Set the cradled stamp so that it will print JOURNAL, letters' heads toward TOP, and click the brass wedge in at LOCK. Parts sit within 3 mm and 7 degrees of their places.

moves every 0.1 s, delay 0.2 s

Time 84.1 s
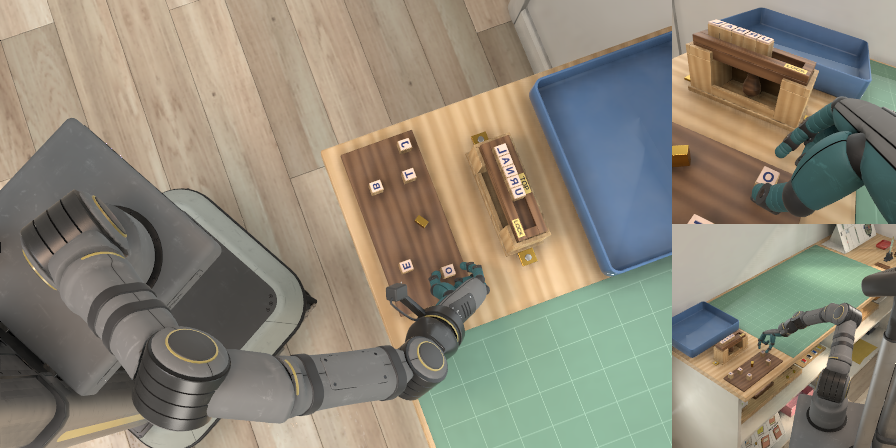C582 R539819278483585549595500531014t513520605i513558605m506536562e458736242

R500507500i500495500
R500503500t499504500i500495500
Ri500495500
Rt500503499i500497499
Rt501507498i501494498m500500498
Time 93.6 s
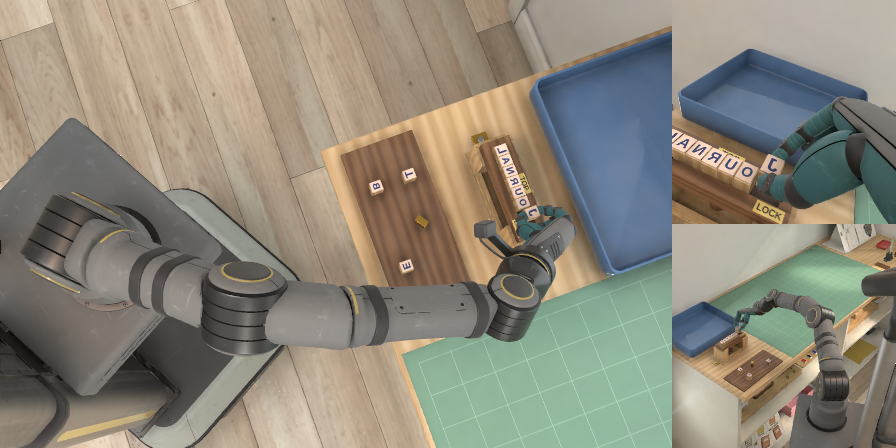C582 R565801296485586549595499531005t513527604i514552605m505538553e473740260

R500508501
R500507501
R499506502
hold
R500503503
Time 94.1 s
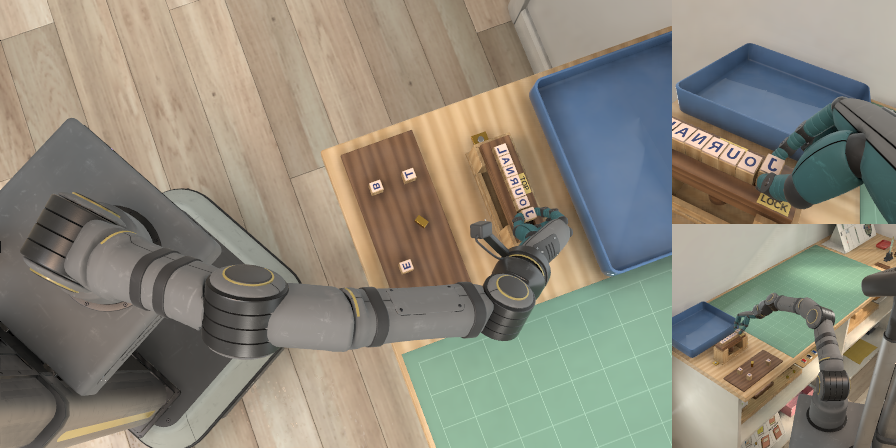C582 R565805296485586549595499531006t514527604i514552605m505538553e474742260

hold
hold
R500500501
hold
hold
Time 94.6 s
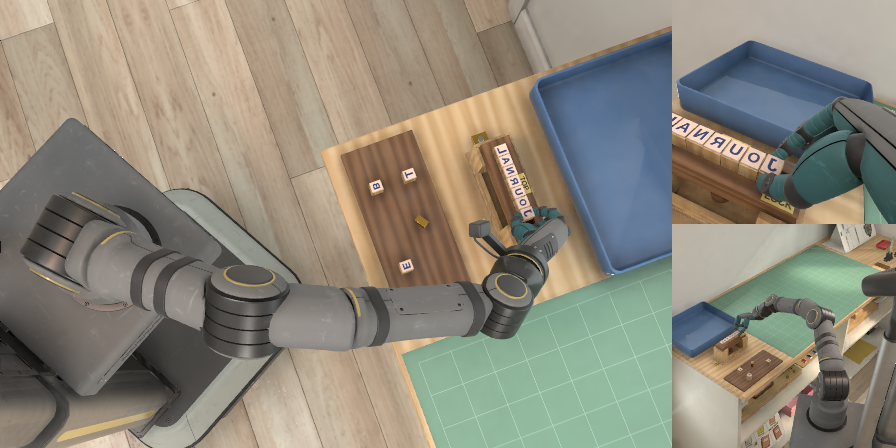C582 R565806296485586549595499531006t514526604i514552605m505538553e474742260

R500501501t501508498i500492498
Rt500503499i500497499
Rt500499500i500501500
Rt500499500
Rt500498500i500502500
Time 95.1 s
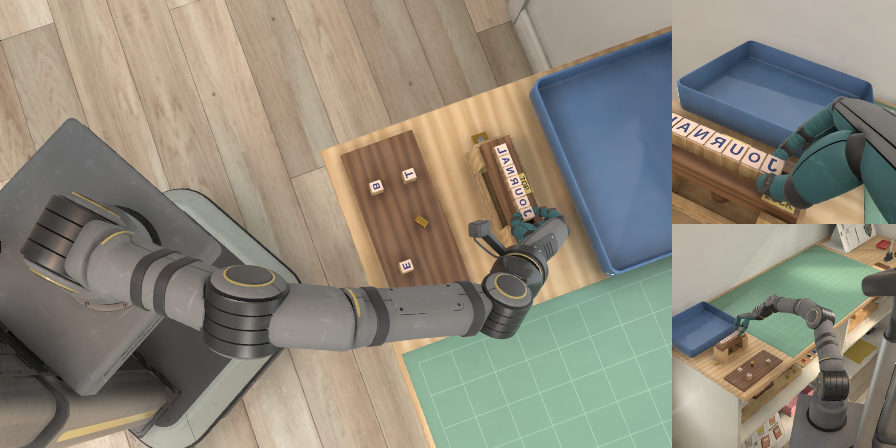C582 R564806297485586549595499531007t513526605i513553605m505538553e474742260

R500499501t500498500i500502500
R499492501497500502500t500494500i500506500m500500501
R497484501495501505500t500492500i500506500m500499505
R486477501492504508500t500495500m500500505
R474478501490509510500t499498500i499502500m500500505
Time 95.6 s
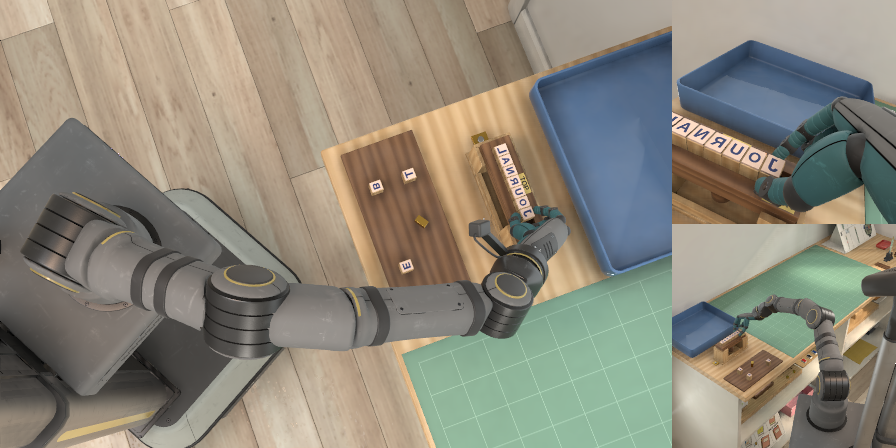C582 R564806297485586549595499531012t513522605i513556605m505538553e474742260

R464484501491516510500m500500505
R459493500493523508500
R457502500496529506500m500500502
R456508499498532503500m500500501
R455514499499535501500m500500501
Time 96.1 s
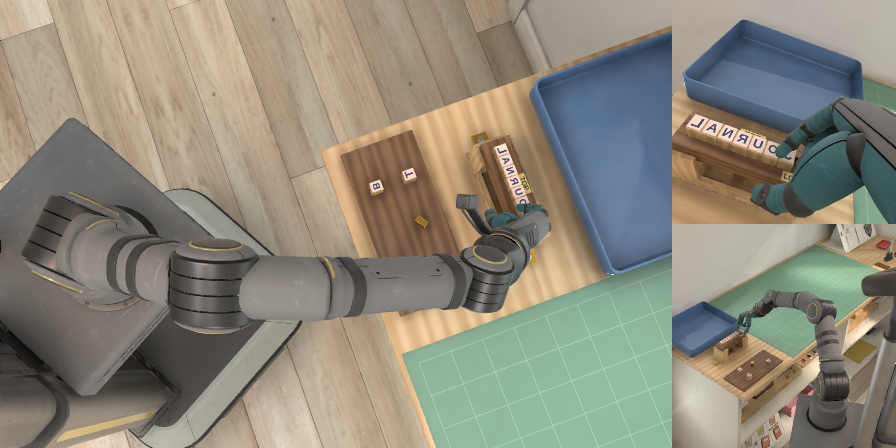C582 R553799297482589542598515511018t513517605i513561605m505537561e462722268

R455519499500537498500
R456525500501538493500
R459530500501536489500
R467532500500528487500
R477531499499520486500e508504509
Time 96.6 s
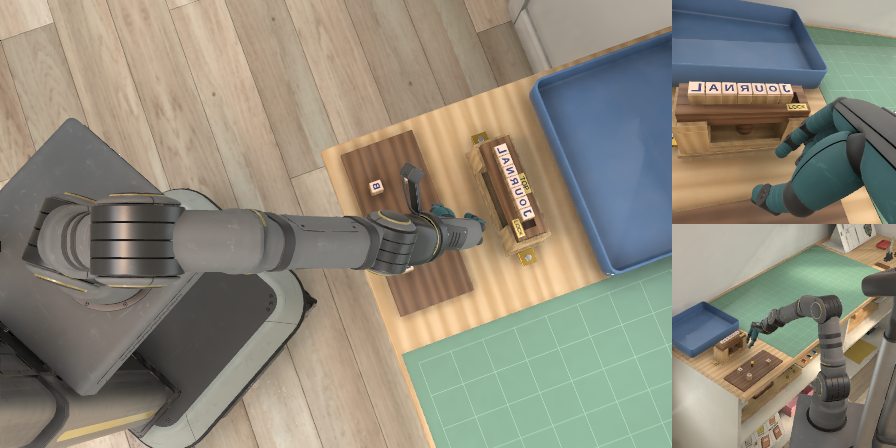C582 R535806297508589546591512461018t513518605i513561605m505537562e448710278

R488528500499511489500
R495523501
R498515501500501497500
hold
hold
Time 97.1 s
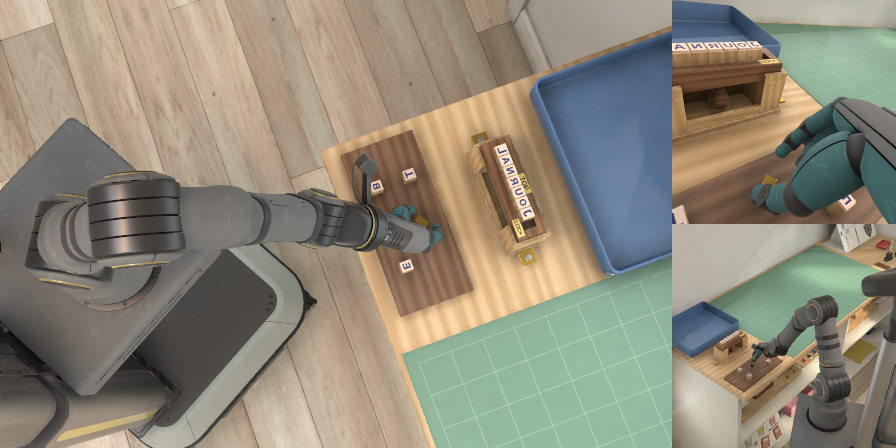C582 R528817297531586541581499441018t513518605i513561605m505537562e452713279

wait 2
R501500500
R501501500t500503500i500497500
R501505500t500506500i500494500
R501509500i500494500
R500511500t500505500i500494500
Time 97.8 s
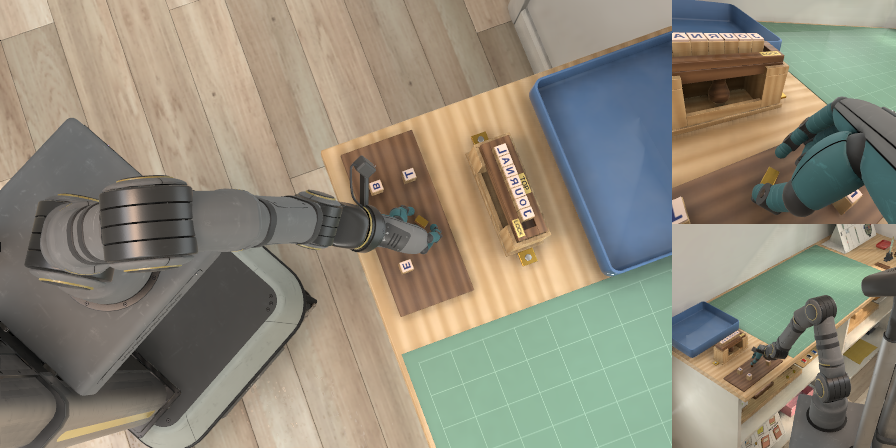C582 R528819297532585541581498441015t513520605i513558606m505537562e453713279

R500510500t500505500i500494500
Rt500504500i501494500
R500503500t500501499i500498499
Rt500505498i501494498
Rt500509497i501491497m500500497
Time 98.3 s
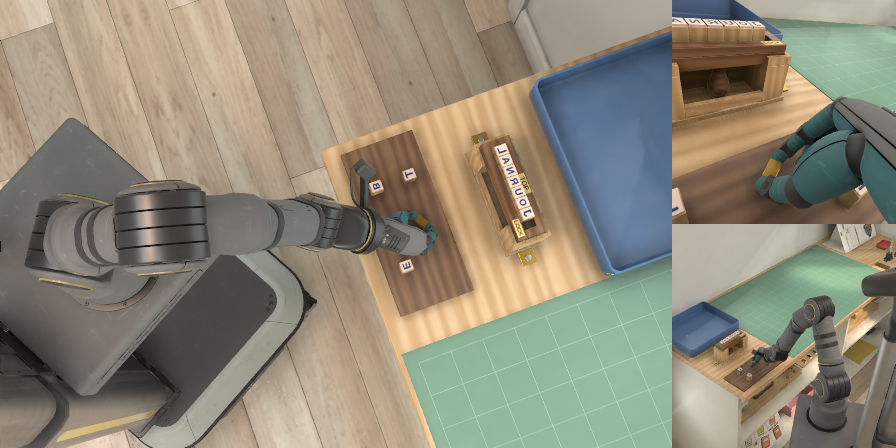C582 R529822297532585541581498441007t513525605i513552606m505537562e456715278

Rt501511497i502489496
R500499500
R501494500500500502500m500500497
R501488500500500504500
R503479500500497508500t501511497m500500497
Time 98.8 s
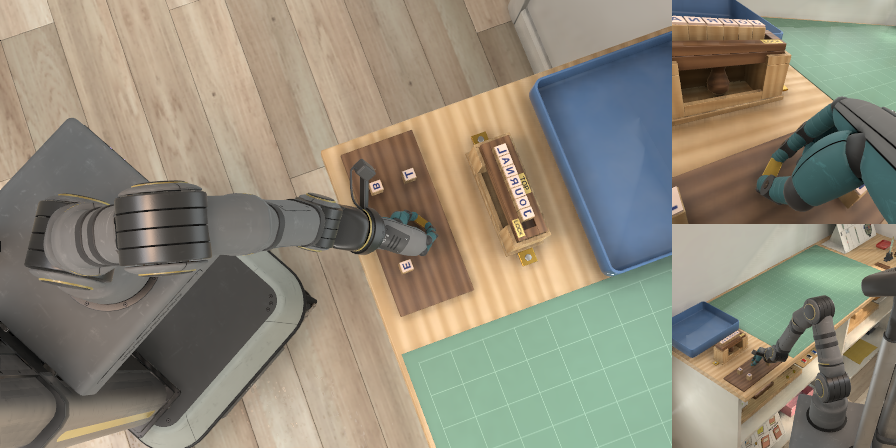C582 R528822297532586541581498441006t513525604i513551605m505537559e456715278

R505471500501494511500
R511462500501485513500i501490497m500500497
R518458499500478513500
R527459497499470511500
R536464496498465508500m500501498e515511474
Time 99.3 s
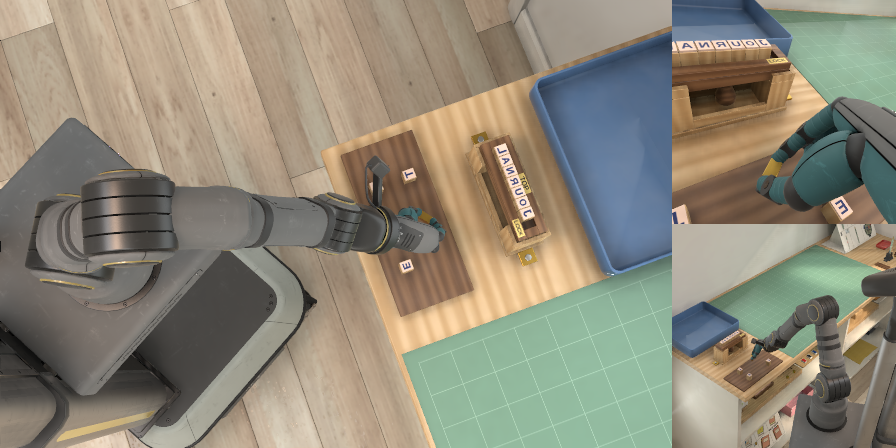C582 R531810297513588545587511453006t513525604i513551605m506537555e447710279

R541472496499463504500
R544479497501464500500
R543486497503466497500
R543490496504469495500
R541494496506473493500
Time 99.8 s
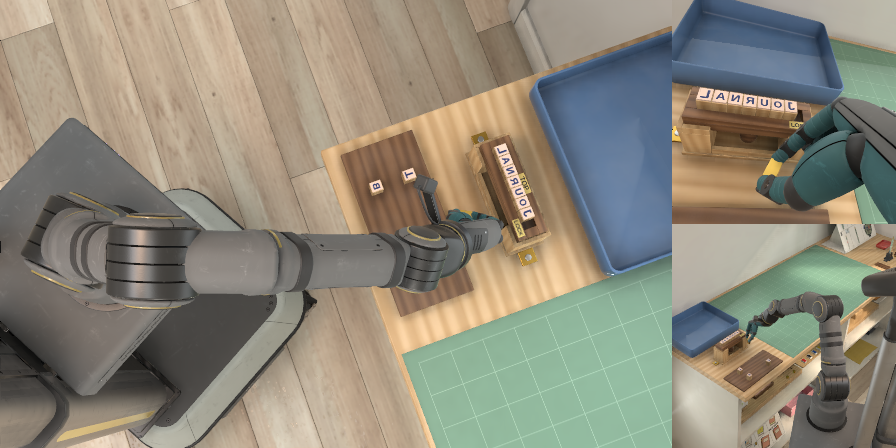C582 R546799295485589543599516500006t513525604i513551605m506538553e457718268

R540497496508477491500
R537500496510483489500
R533502496510488489500
R525505497508494492500
R516507498
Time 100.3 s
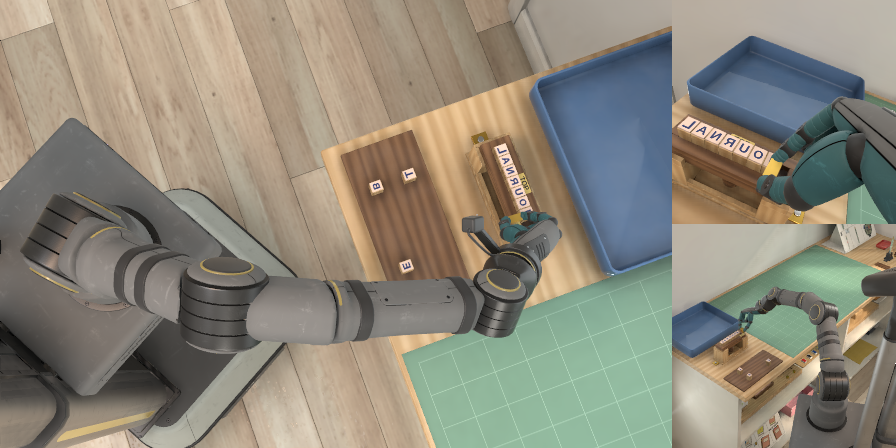C582 R562797293482587546595503532006t513525604i513551605m506538553e471736260

R509506500
R504503500
hold
hold
hold
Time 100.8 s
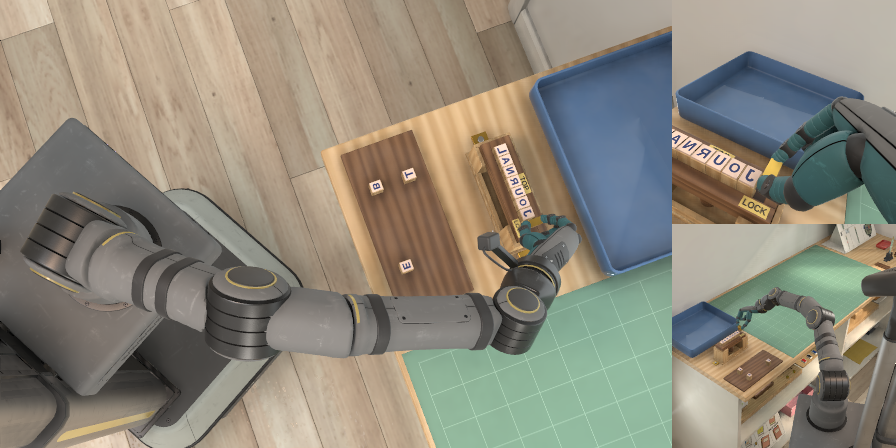C582 R566799293484586549594498534006t513525604i513551605m506538553e474743259

R499501502499501501500
R499503502499501502500
R499507503
R500509502
R500509502
R500508501
R500506501
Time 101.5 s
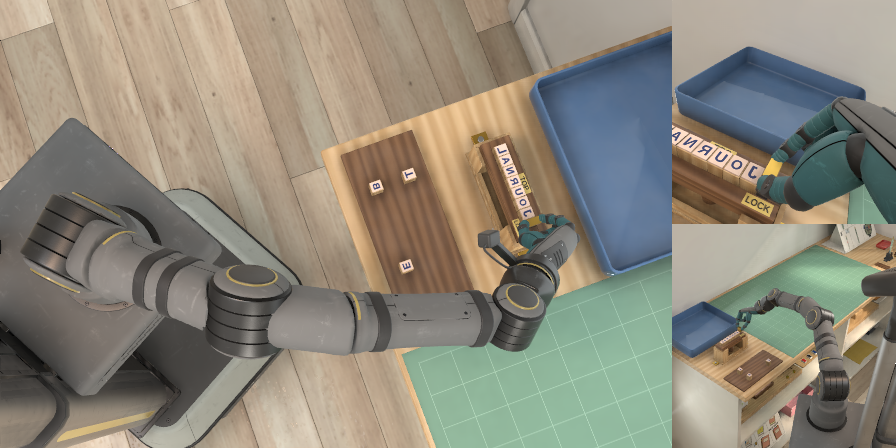C582 R566802293483586549594500534006t513525604i513551605m506538553e474743260

R500506500
R500505500
R500505500
hold
R500502501
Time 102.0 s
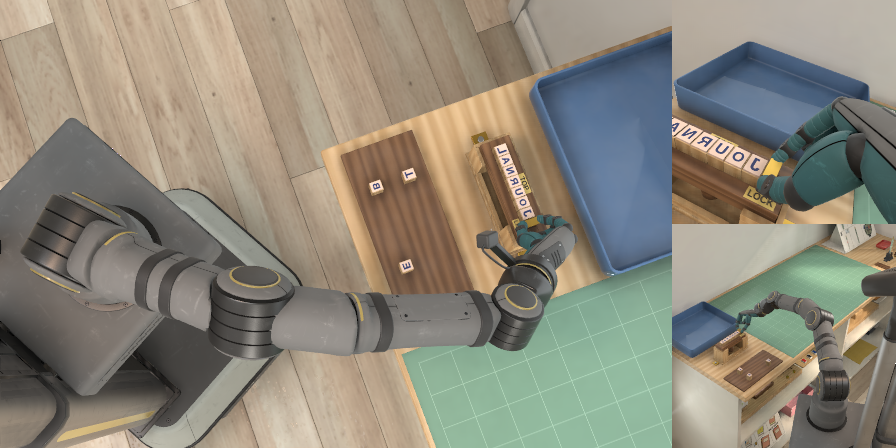C582 R566804293483586549594500534006t513525604i513551605m506538553e475745259

hold
hold
Rt501505499i501495499
R500501500t501500500i500499500
Rt500499500i500501500
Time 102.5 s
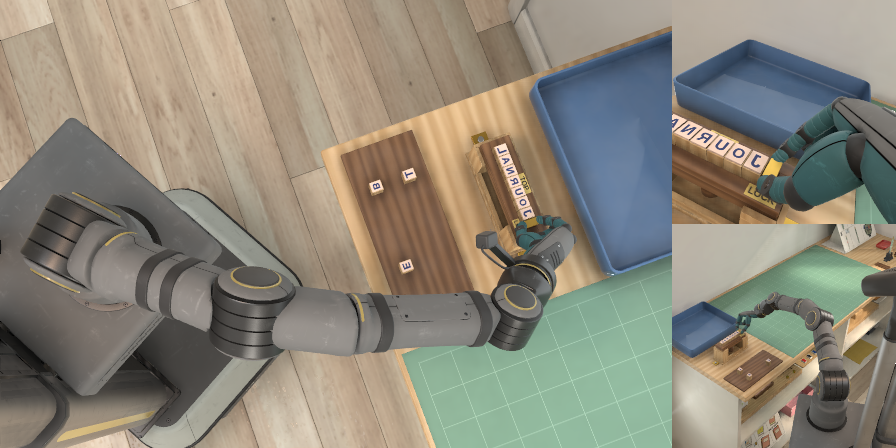C582 R566805293483586549594500534007t513525604i513552605m506538553e475745259

Rt500498500i500501500
Rt500498500i500502500
R500499501t500497500i500503500
R500497501500499499500t500497500i500504500
R500494500501499498500t500498500i500504500m500499502
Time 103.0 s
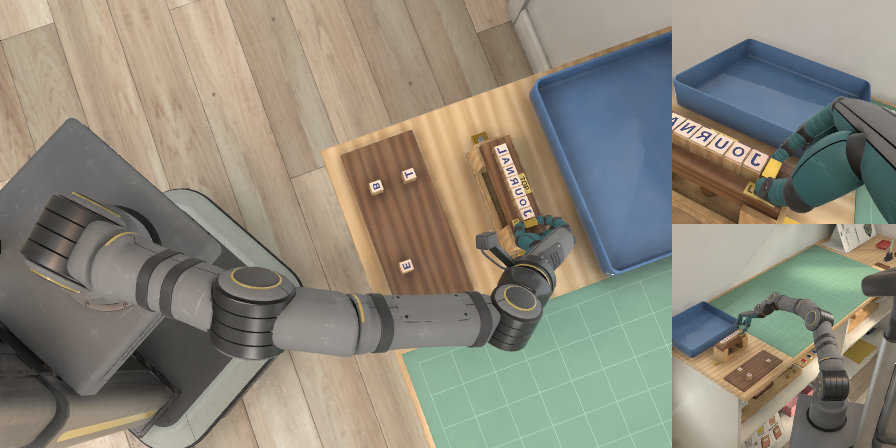C582 R566806293483586549594500534011t513522604i513554606m506538553e475745259

R500491499m500499506
R498490499m500498506
R494491498m500499506
R490493497m500500502
R488497495m500500502
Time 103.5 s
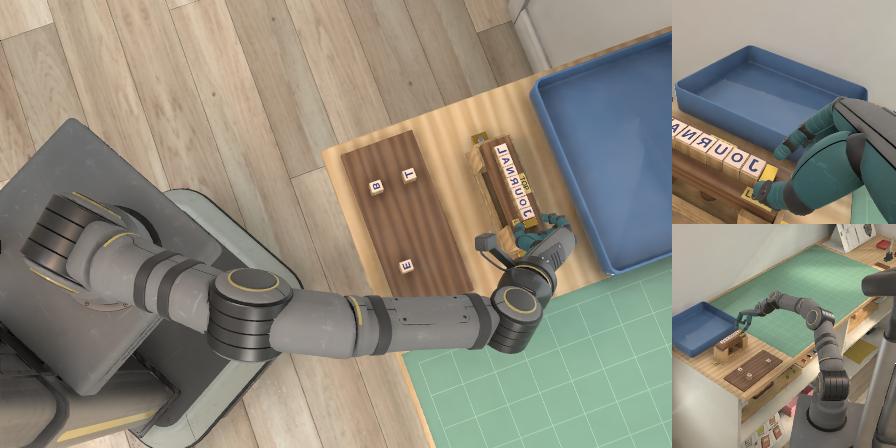C582 R565803293484586549594498534014t513520604i513558606m506536559e474743259

R489501496m500500502
R492505497
R496507500
R499509501m500501501
R500510502
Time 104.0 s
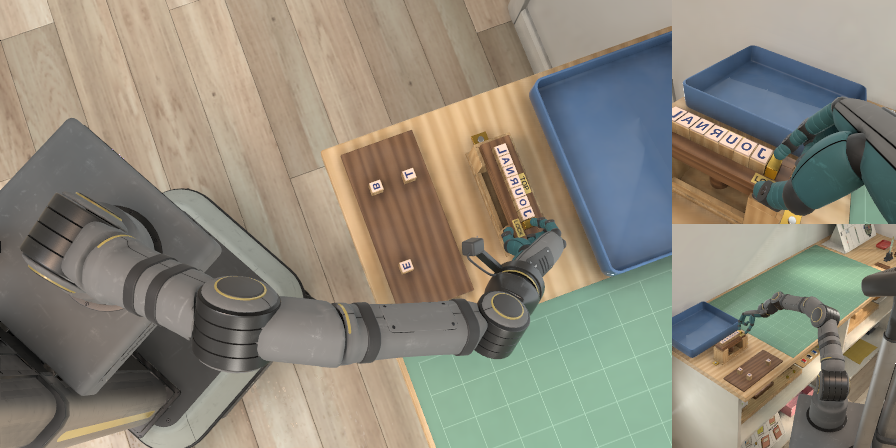C582 R562803291484585549594498534014t513520604i513558606m506536562e471740256

R500513503
R500515504
R499515504i499501500
Ri498502500
hold
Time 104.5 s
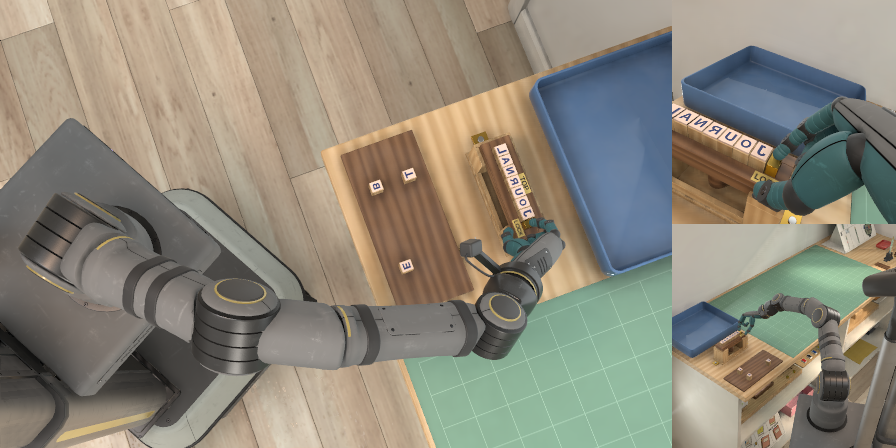C582 R562804292486585550594496534014t513520604i514557605m506537563e471741256

R498513503i497503501
R498509502
R498504501i497504502
R498499500
R499495500i498505502
R504494502i498504501
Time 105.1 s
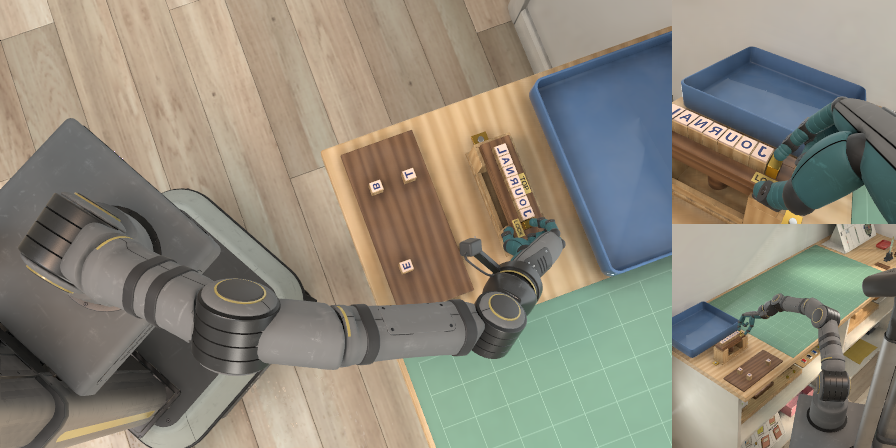C582 R562804292486585550594496534014t513520604i513557605m506537563e471741256

R509494504499500501500
R511498505i501499500
R511503505i501498499
R508508504
R505511503i500499499
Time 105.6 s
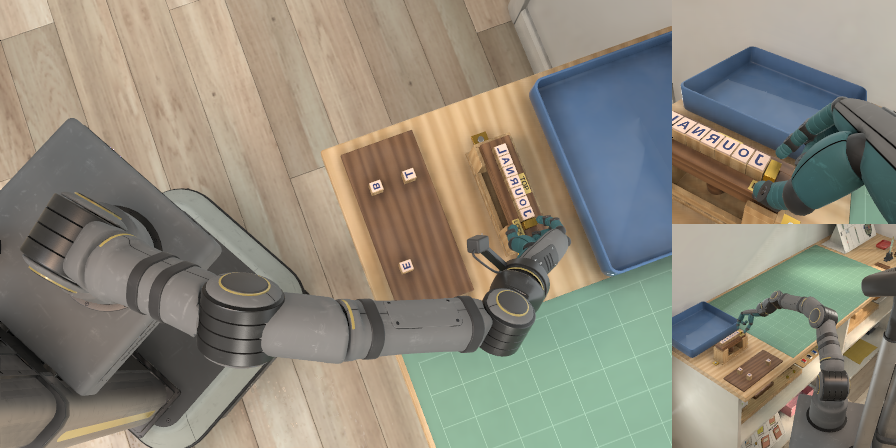C582 R564802293484586549594498534016t513520604i512560606m506537563e473742258

hold
R501505501
hold
hold
hold
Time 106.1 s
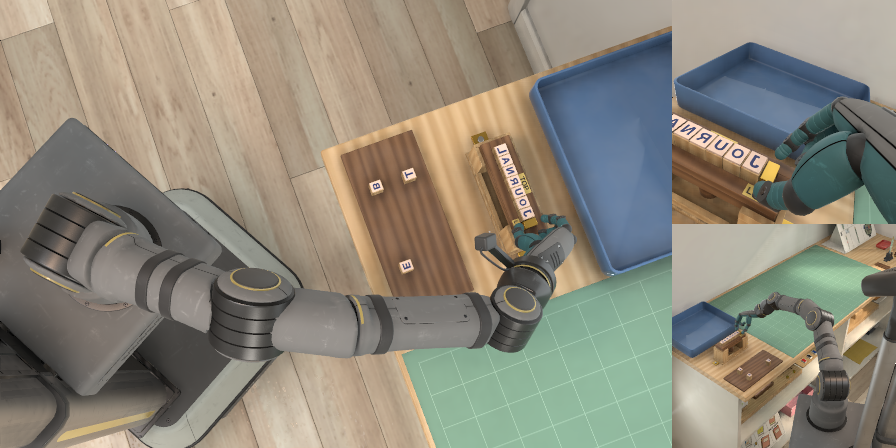C582 R566805293484586549594498534015t513520604i512559605m506537563e475745259

R500501500t499502500i500498500
R500503500t499505500i500496500
Rt500505500
Rt500504500i500496500
Rt500499500i500496500
Ri500496501
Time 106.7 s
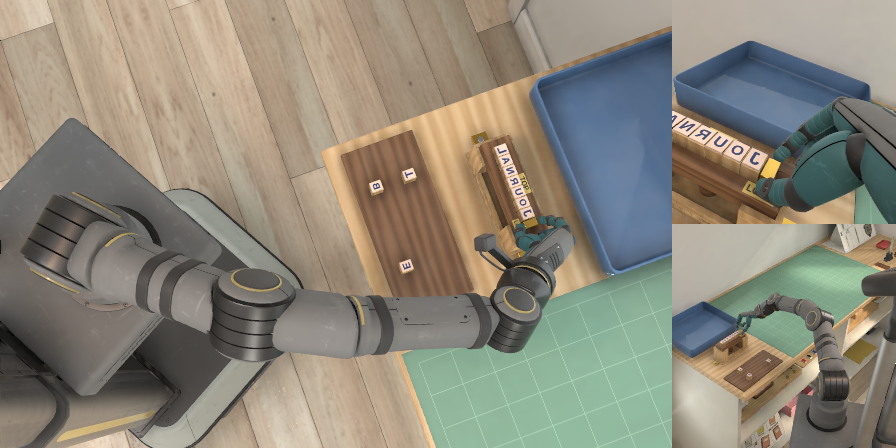C582 R566806293484586549594498534009t513524605i513555605m506537563e475745259

R500499501i500496500
R500497501i501494500
R500496501t500504499i501495498
R500495501t501513497i502489496m500500498
Rt502520493i503482492m500500497
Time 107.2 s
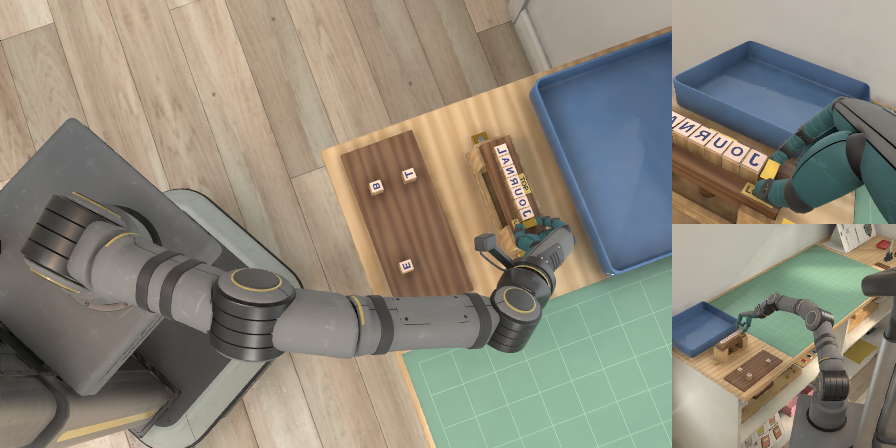C582 R566806293484586549594498534008t512522605i513550606m506537563e475745259

Rt503523492i504479491
Ri504479490m500500497
Rt502522492i504478490
Rm500500497
Rt503523491i504478489
R500501500t501512497i501488496m500500499
R500504500t500499500i499500500m500500502
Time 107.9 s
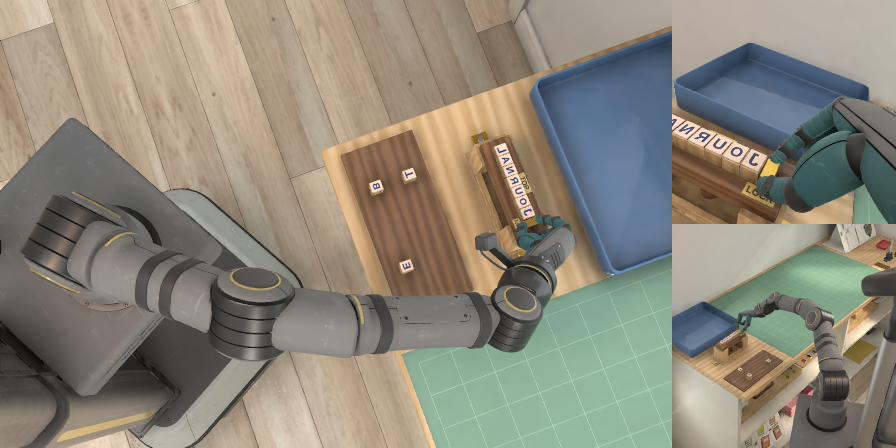C582 R566805293484586549594498534006t513525604i514549605m506537557e475745259

R500505500i500501500m500500502
Rt500499500i500501500
Rt500499500i500502500
Rt500498500i500502500
Rt500491500i500510500m500500501
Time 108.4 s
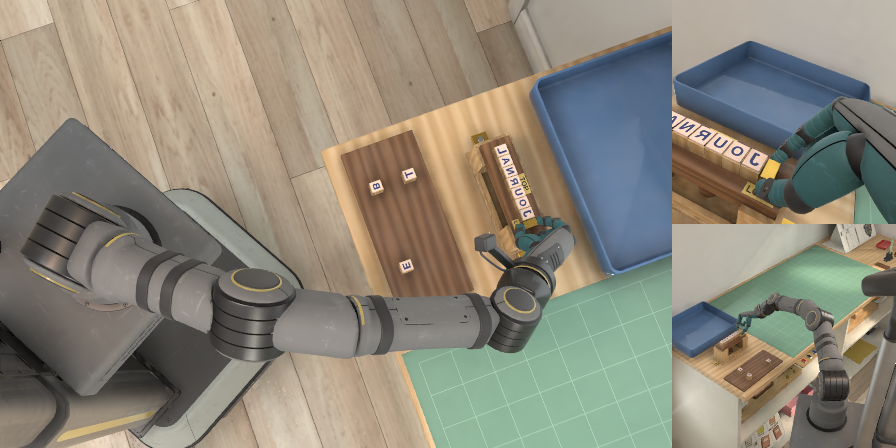C582 R566806293484586549594498534009t513522604i513551606m506537559e475745259

Rt500486500i500513500m500500502
R500496501t500486500m500500503
R499488501t500494500
R496474500t500502500
R490460500500500501500m499500501
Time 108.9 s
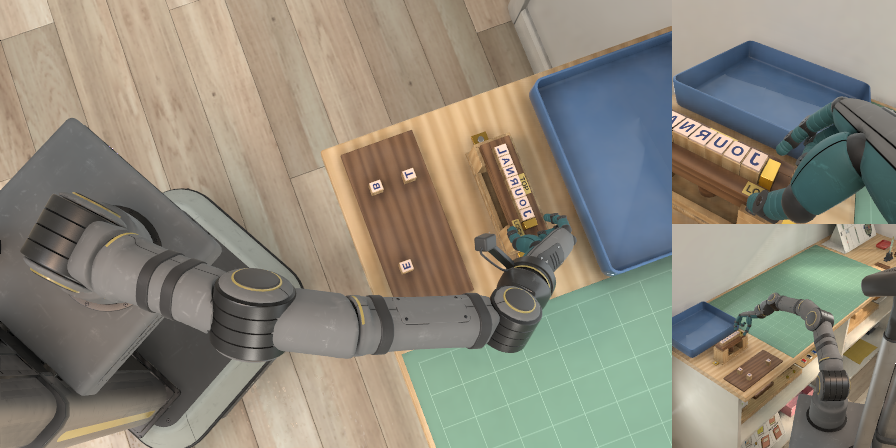C582 R566805293484586549594498534029t513509605i513565606m506537562e475745259

R481453499
R473455498499500502500t500502500
R470465497
R473476498
R481485499
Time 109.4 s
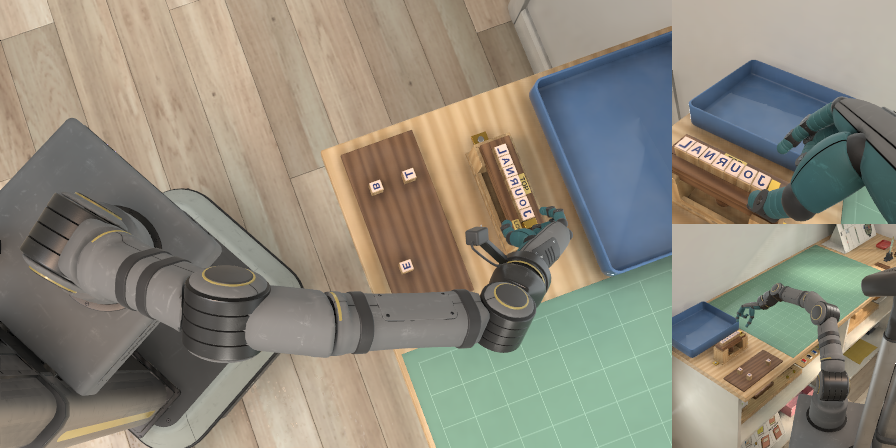C582 R558789293483586548594499534026t513513605i513565606m505537562e467731258

hold
hold
hold
R500500501
hold
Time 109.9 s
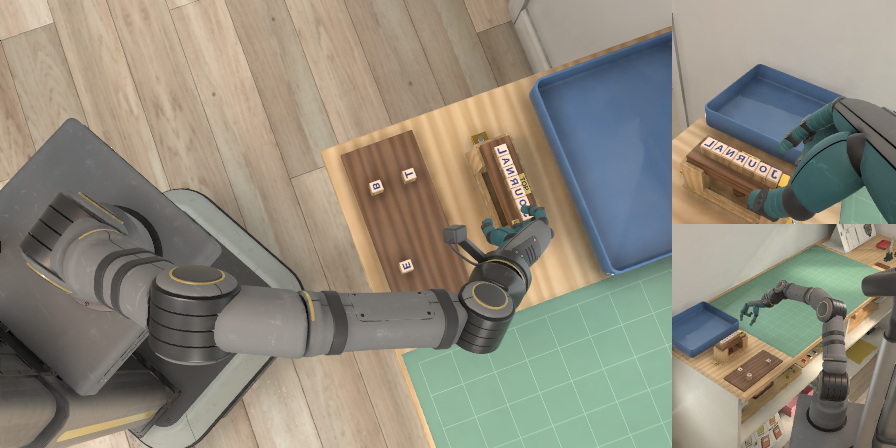C582 R554785292483586548594500534025t513513605i513565606m505537562e462727258

hold
hold
hold
hold
hold
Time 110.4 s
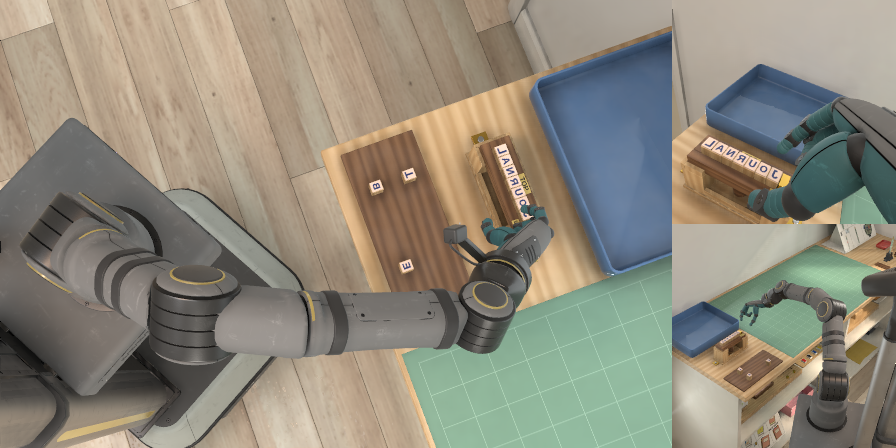C582 R554785292482586548594500534025t513513605i513565606m505537562e462727258

hold
hold
hold
hold
hold
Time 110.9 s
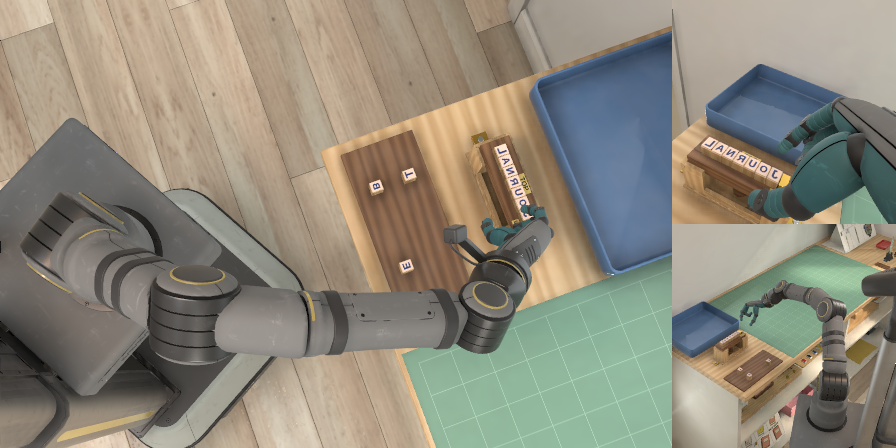C582 R554785292482586548594500534025t513513605i513565606m505537562e462727258

done
